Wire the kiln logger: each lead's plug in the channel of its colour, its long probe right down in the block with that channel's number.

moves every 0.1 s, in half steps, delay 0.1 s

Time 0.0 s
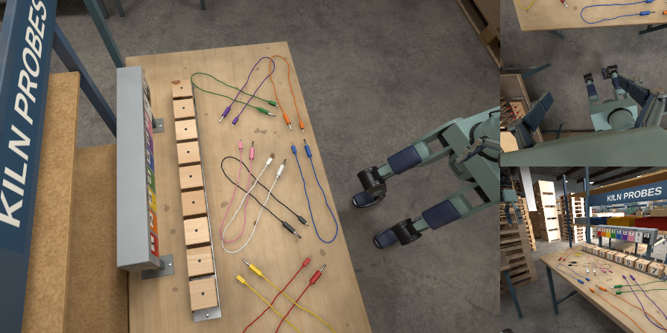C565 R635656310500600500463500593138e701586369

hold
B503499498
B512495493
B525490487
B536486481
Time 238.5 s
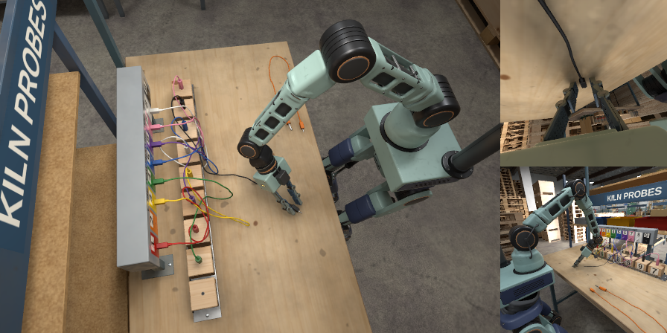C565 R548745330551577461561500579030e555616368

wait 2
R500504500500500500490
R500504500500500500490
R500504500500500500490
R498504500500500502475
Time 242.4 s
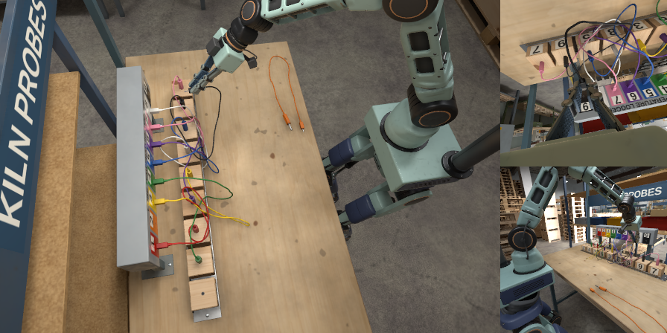C565 R471692406438577483524498403012e580592384

R408526491
R424516486
R442510488
R464506489
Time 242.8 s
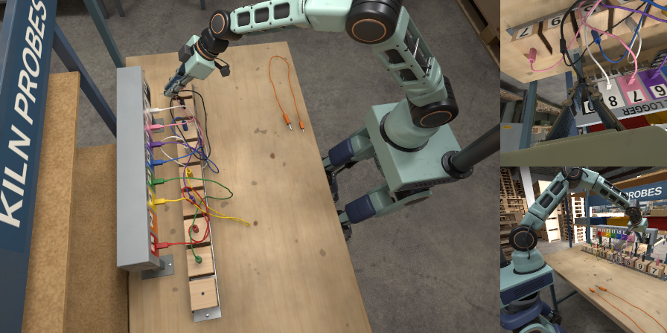C565 R450697406437577490516500401012e566603381

R478504493
hold
R498502498500500500500
R500500500
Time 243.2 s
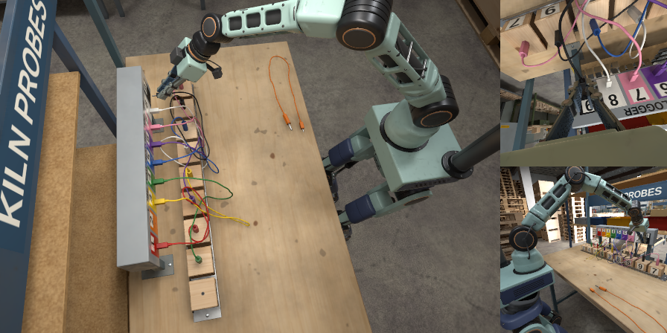C565 R446697405437577490516500401012e563607380

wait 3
R498500500
R496498500
R494498500
R492496498
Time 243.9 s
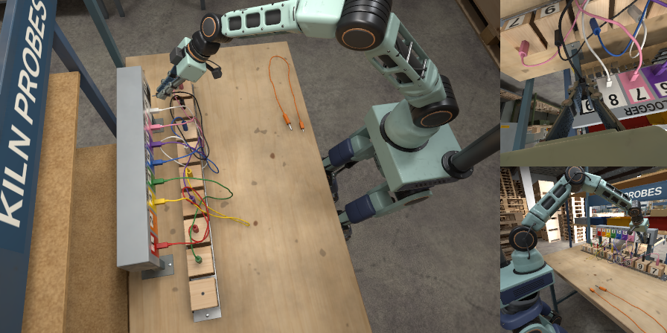C565 R445697405437577490516500401012e562607380

R488498498
R486500496
R488500496
R490500498
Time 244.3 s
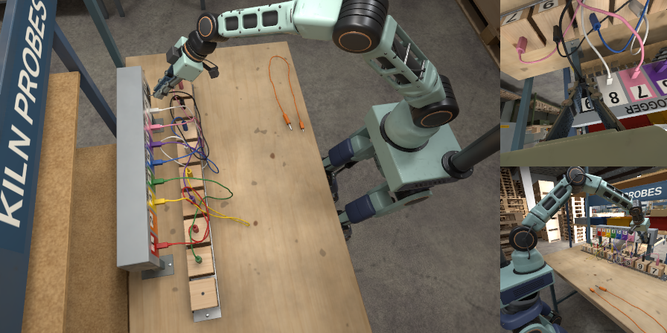C565 R443697405437577490516500401012e561609380

hold
hold
hold
R480502497
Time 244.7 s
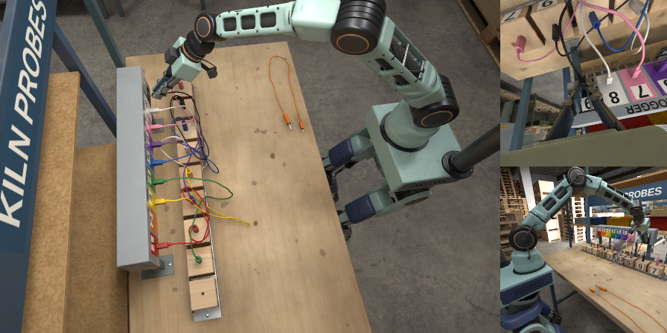C565 R442697404437577490516500401012e560609379

R466504495
R466506495
R466506493
hold
